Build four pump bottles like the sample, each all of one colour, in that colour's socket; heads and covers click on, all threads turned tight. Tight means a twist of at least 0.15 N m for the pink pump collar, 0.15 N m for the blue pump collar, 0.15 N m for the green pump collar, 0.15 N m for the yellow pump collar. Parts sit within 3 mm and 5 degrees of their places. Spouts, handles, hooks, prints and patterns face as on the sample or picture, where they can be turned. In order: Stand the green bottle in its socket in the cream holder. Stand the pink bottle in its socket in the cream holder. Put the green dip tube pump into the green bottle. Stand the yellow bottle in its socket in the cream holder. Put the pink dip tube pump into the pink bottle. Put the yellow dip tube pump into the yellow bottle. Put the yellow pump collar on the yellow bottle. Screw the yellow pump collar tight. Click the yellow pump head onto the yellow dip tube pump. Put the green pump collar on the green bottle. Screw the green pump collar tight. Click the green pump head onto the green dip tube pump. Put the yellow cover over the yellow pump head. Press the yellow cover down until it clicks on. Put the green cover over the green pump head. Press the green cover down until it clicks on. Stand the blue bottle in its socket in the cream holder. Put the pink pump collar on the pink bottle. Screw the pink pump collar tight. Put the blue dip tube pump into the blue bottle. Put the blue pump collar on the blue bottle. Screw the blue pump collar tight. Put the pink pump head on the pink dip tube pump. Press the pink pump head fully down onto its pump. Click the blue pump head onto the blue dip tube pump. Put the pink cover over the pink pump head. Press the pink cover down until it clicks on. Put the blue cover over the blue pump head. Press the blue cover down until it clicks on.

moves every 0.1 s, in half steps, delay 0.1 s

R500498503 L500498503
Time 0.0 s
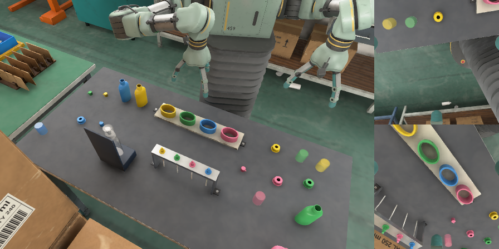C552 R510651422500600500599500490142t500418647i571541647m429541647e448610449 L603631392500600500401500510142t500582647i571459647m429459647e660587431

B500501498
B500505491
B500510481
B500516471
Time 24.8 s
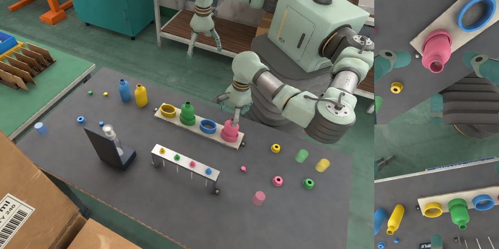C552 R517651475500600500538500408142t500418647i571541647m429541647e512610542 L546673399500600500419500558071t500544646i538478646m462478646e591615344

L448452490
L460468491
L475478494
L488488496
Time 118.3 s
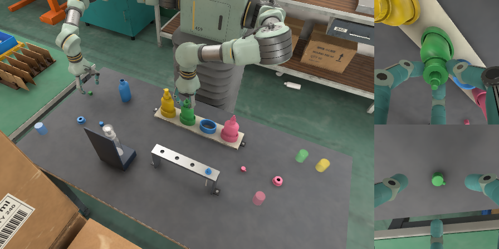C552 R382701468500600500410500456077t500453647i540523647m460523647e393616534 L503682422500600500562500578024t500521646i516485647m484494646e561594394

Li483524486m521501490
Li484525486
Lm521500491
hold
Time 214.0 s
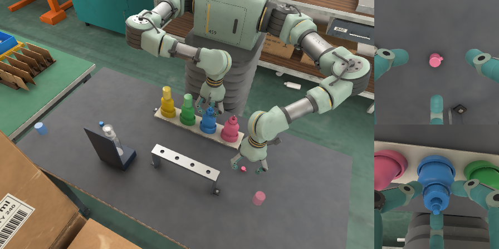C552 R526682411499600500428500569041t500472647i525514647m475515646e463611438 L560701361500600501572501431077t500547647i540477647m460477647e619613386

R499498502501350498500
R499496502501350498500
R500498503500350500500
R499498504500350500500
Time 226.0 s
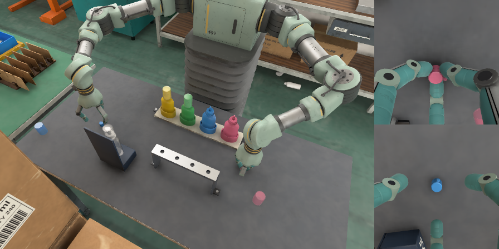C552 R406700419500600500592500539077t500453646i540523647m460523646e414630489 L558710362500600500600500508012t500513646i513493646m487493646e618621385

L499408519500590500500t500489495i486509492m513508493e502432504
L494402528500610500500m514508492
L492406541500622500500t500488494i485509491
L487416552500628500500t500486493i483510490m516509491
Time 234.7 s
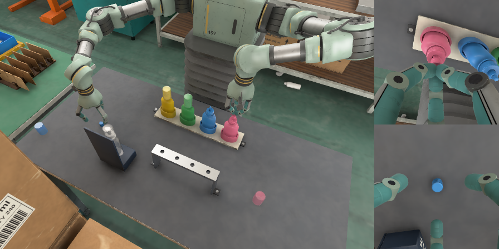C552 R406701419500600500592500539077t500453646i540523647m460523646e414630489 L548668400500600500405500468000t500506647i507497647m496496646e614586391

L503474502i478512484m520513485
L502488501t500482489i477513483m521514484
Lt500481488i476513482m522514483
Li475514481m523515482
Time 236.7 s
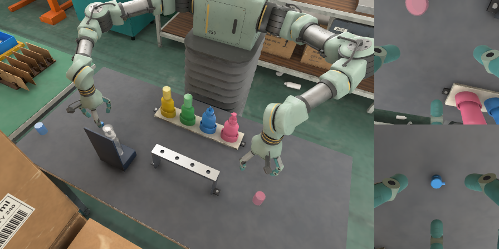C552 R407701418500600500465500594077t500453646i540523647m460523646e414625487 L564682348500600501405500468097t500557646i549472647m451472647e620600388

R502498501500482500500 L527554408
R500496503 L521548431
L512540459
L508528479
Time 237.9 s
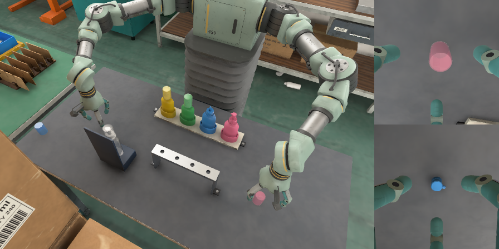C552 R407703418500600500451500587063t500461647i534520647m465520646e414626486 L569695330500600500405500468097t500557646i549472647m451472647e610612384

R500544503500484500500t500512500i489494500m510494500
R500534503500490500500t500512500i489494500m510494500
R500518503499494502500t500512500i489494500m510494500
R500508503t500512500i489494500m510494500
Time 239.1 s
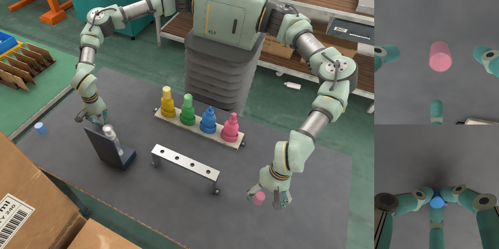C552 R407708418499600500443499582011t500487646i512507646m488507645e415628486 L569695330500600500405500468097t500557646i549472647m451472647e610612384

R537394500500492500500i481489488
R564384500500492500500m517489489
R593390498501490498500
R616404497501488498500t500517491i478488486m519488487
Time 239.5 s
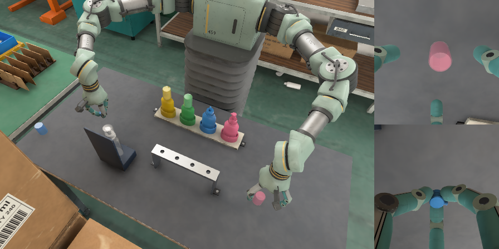C552 R414692417499600500440500580011t500487646i512507646m488507645e414621487 L569695330500600500405500468097t500557646i549472647m451472647e610612384

R634424496501486498500t500519489i476487483m522487485
R645440494500486500500t500520488i474486481m524486483
R651454496500486500500i475486482
R652460494500486500500
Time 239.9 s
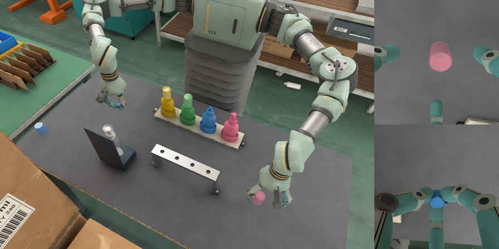C552 R437679416499600500433500575011t500487646i512507646m488507645e415612484 L569695330500600500405500468097t500557646i549472647m451472647e610612384

R653462497501486498500t500514493i481489488m517489489
R654462496501486498500m517490489
R654462496501486498500t500514492
R652464494500486500500i481490488 L500496503
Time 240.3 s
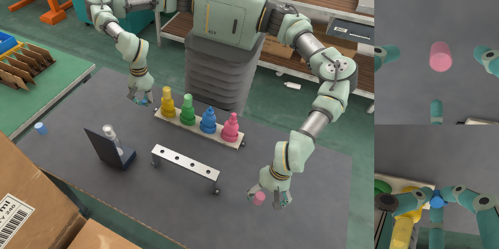C552 R464673415499600500427499569011t500487646i512507646m488507645e422608474 L569695330500600500405500468097t500557646i549472647m451472647e610612384

R651462496498486499500
R651462496500486497500
R653462497501486498500t500515492i480489487m518489489e591490415
R651464496501488498500
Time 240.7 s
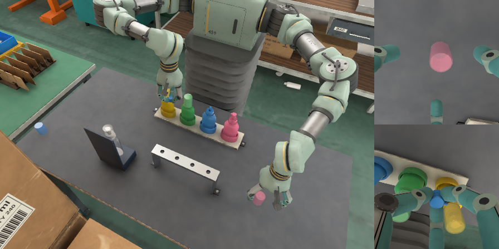C552 R490667413499600500422499562011t500487646i512507646m488507645e434605459 L569695330499600500405500468097t500557646i549472647m451472647e610612384

R646470497500490500500
R636474497498490499500
R617484499498492499500
R594494499498494499500
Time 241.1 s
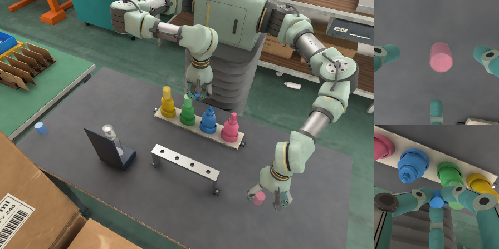C552 R515662412499600500418499557011t500487646i512507646m488507646e451602446 L569695330499600500405500468097t500557646i549472647m451472647e610612384

R562506500
R536510501501498498500
R515510503
hold
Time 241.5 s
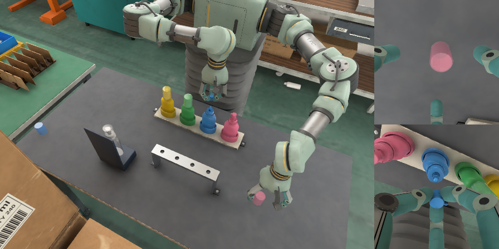C552 R526663411499600500417499555011t500487646i512507646m488507646e462602440 L569695330499600500405499468097t500557646i549472647m451472647e610612384

hold
hold
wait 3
R495498504
hold
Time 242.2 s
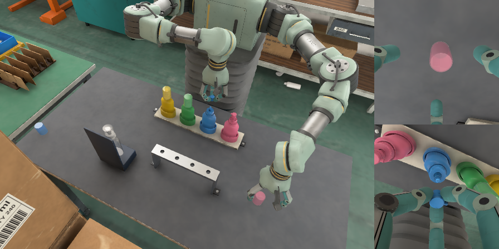C552 R527664412500600501416499555011t500487646i512507646m488507646e462603440 L569695330499600500405499468097t500557646i549472647m451472647e610612384

hold
hold
hold
R499508504499502502500
R498520503499506502500
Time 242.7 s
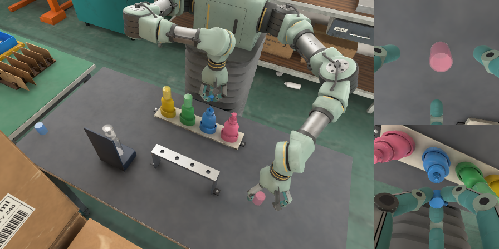C552 R526664412500600501416499555011t500487646i512507646m488507646e462603440 L569695330499600500405500468097t500557646i549472647m451472647e610612384

R499538502500512500500
R497550500498516499500
R499550502
R498542503
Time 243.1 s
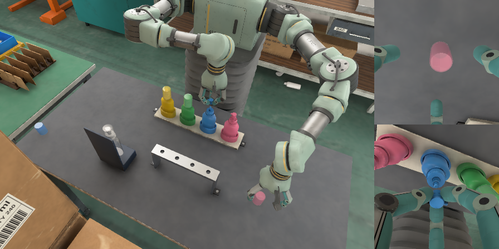C552 R526669411500600501420499560011t500487646i512507646m488507646e462607439 L569695330499600500405499468097t500557646i549472647m451472647e610612384

R499532504500502500500
R499528504
R499530504t500517490i478488485m520488486
R498530503t500520488i476486482m524486483
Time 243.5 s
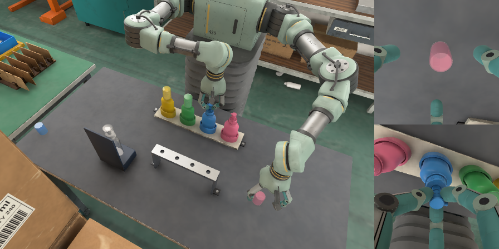C552 R526675411500600500422500562011t500487646i511507646m487507646e462611439 L569695330499600500405499468097t500557646i549472647m451472647e610612384

R498526503t500522486i473484479m527485480
Rt500524485i470482476m530484477
Rt500526483i469481473m531483474
Ri468481472m532482473
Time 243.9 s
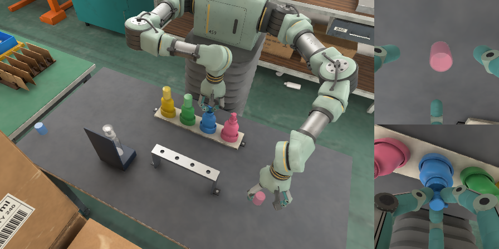C552 R526678411500600500422500562010t500488645i511507645m488507645e462613439 L569695330499600500405499468097t500557646i549472647m451472647e610612384

Rt500526482
R498510503t500527482i467480471m532482473
R498504503m533482472
R496496505
R498490506
R499486504
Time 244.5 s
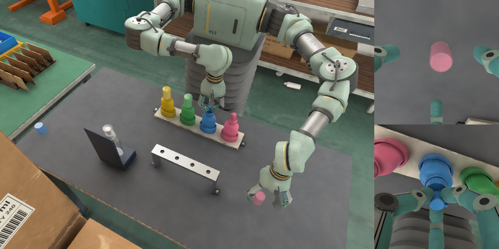C552 R526677411500600500422500562010t500488645i511507645m488507645e462613439 L569695330499600500405500468097t500557646i549472647m451472647e610612384

R499488504
Rt500522486i472483477m527484479
Rt500519489i475485481m523486483
hold
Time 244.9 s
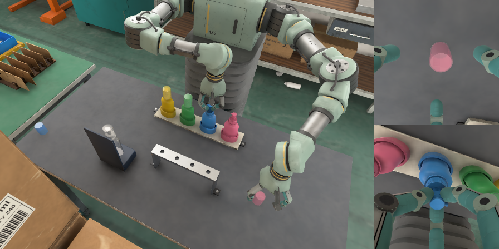C552 R526676411500600500422500562010t500488645i511507645m488507645e462612439 L569695330499600500405500468097t500557646i549472647m451472647e610612384

Rm524486483
Rt500519489i476486483m523487484
Rt500509495i488493493m512493493 L498506506t500491500i492504500m508504500
Rt500499500i500500501m501500500 L495518506t500488500i490506500m510506500
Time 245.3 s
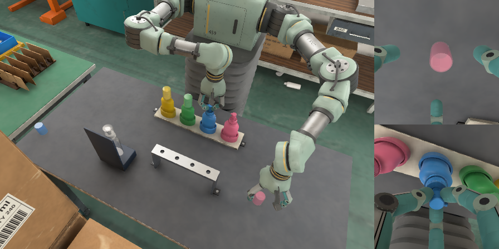C552 R526676411500600500422500562011t500487645i511507645m487507645e462612439 L569695330499600500405499468096t500556646i549472647m451472647e610612384

Rt500499500i501501500m499501500 L493532507i490506500m510506500
Rt500498500i502501500m498501500 L491542509t500489500i490506500m510506500
R499496502t500497499i503502499m497502499 L491544509t500489500i489506500m510506500
R499494502t500491500i508505500m492505500 L494536508t500489500i489506500m511506500
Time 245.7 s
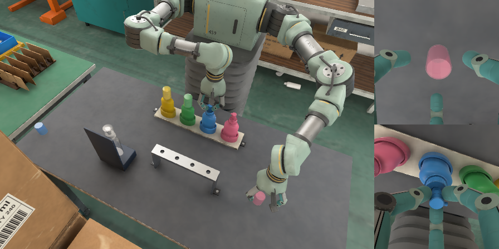C552 R526676411500600500422500562016t500484646i514508646m485508645e462612439 L568701331500600500405500468067t500541646i536480647m464479647e609615383

R500486503t500482501i516509501m485509501 L496522505t500488500i489506500m511506500
R499474504t500476501i521512501m479512501 L499510504i493504500
R495458506t500474501i524513501m477514501 L499504504t500496499i494503498m505503498
R487442511t500477500i521512500m480512500e489470509 Lt500497500i496502500m504502500
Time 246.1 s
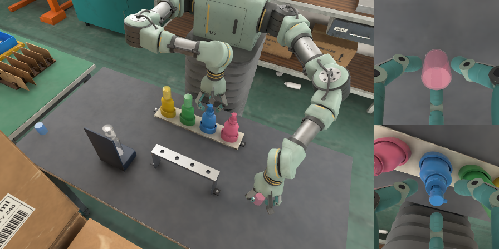C552 R526674411500600500422500562058t500462647i531519647m468518646e462611439 L567705331499600500405500468041t500528646i525486647m475486647e608619383

R465444521t500486500e469470519 Lt500498500i497502499m504502499
R435456535i507504499e438482534 L499496504t500494498i493504497m508505497
R405476549e410488553 L499488504t500499500i499501500m501501500
R384488561e393496568 L499476504t500496498i494503498m505503498
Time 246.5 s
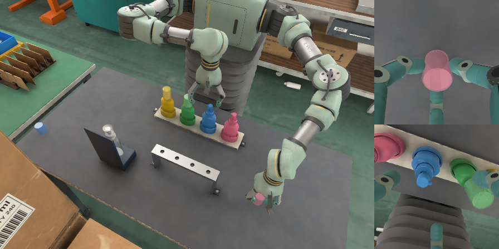C552 R519665415500600500422500562095t500444647i548528647m452528646e457605442 L567706331499600500405499468033t500525646i521488645m479488646e608619383

R383496563 L497452515t500492497i489506496m510506496
R397498556 L493426530t500490496i487507494m513507494
R424498544 L486406557500502500500t500491497i489507495
R450498531 L479398586
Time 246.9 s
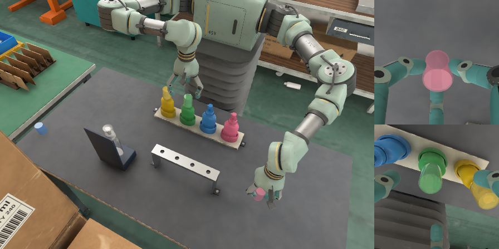C552 R500665425500600500422500562096t500444647i549528646m452528646e439605454 L566697334499600500405499468031t500525645i520489645m480488645e610615384

R473498517 L472402613
R487498508 L466408629
R495498504 L463414636501502498500
L461416639
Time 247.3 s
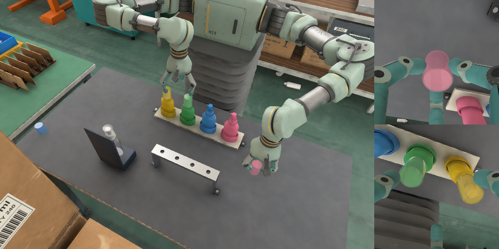C552 R495665427500600500421500562096t500444647i549528646m452528646e433605460 L562681352499600500405499469031t500525646i520489645m480488645e619602387

L461418639e506440519
L461418639502502501500
L462420638
L464424635
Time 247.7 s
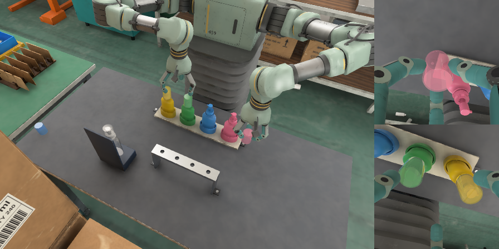C552 R495665427500600500422500562096t500444647i549528646m452528646e433604460 L555667376499600499405499470031t500525646i520489645m480488645e622591391

L467436620501502498500
L472454603
L479476576
L486496549
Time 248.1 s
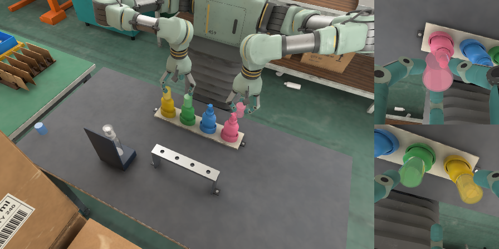C552 R495665427500600500422500562096t500444647i549528646m452528646e433604460 L550657396500600499404500471031t500525646i520489645m480488645e619583393

L493504527502500501500
L498506513
hold
Li489506495m511507495
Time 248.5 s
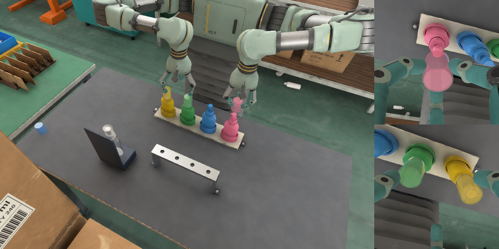C552 R495665427500600500422500562096t500444647i549528646m452528646e433604460 L549658400500600500404500471031t500525646i520489645m480488645e617583393

hold
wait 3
L498498503
hold
hold
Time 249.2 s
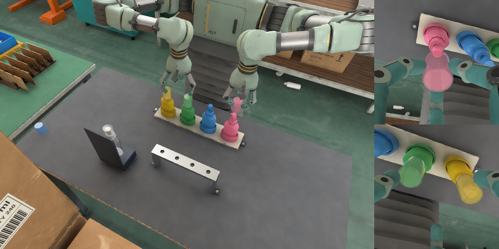C552 R495665427500600500422500562096t500444647i549528646m452528646e433604460 L549658400500600500404500471031t500525646i520489645m480489645e617583393

hold
L500498503
L500508503
L502522501
L500540500
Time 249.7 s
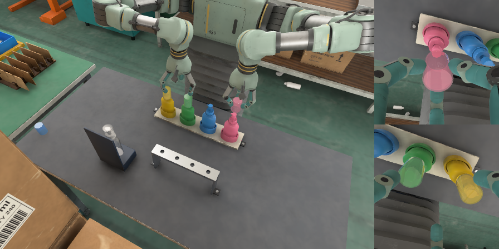C552 R495665427500600500422500562096t500444647i549528646m452528646e433604460 L548658400500600500404500471031t500525646i520489645m480489645e617583393

L500552500
L500562503
L500564503e485534484
L500556503
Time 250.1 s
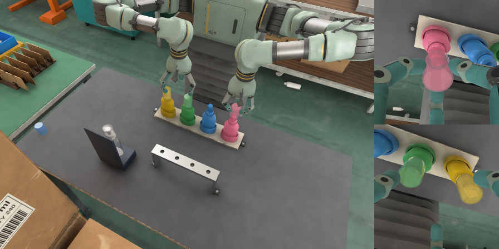C552 R495665427500600500422500562096t500444647i549528646m452528646e433604460 L548667400500600500404500471031t500525646i520489645m480489645e615588390

L500542503
L499522504
hold
L500500503
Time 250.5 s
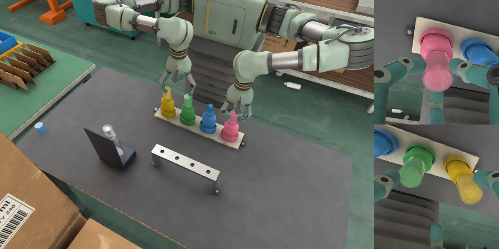C552 R495665427500600500422500562096t500444647i549528646m452528646e433604460 L548675400500600500404500471031t500525646i520489645m480489645e614592388

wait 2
L499500502t500495499i495504498m506503498
Lt500501500i499500500m501500500
Lt500501500i501499500m499499500
L500498503t500503500i502499500m498499500
L500496503i502499500m498499500
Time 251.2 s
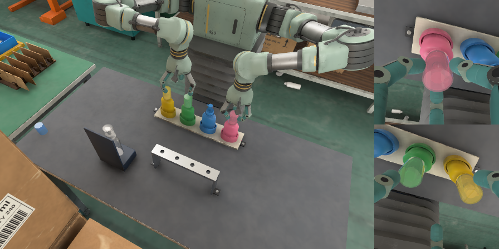C552 R495665427500600500422500562096t500444647i549528646m452528646e433604460 L548676400500600500404500471035t500526646i521488646m478487646e614592388

L500490503
L499474504i502499500m498499500
L498460506i503498500
L499460504t500501500m498499500
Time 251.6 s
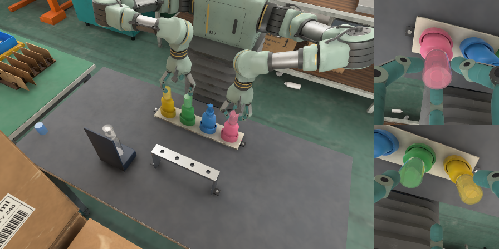C552 R495665427500600500422500562096t500444647i549528646m452528646e433604460 L548674400500600500404500471039t500528646i523487646m476486646e614592389

L499468504i502499501m498499501
L500480503
hold
hold
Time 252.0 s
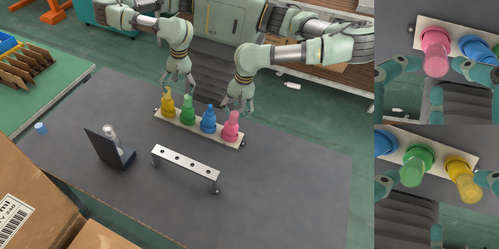C552 R495665427500600500422500562096t500444647i549528646m452528646e433604460 L548669401500600500404500471043t500529646i526485647m474485647e615589390

hold
Lt500497501i496502500m504502500
L500500503t500489501i489506500m511506500
Lt500489500i489506500m511506500
L500502503t500487500i489506500m511507500
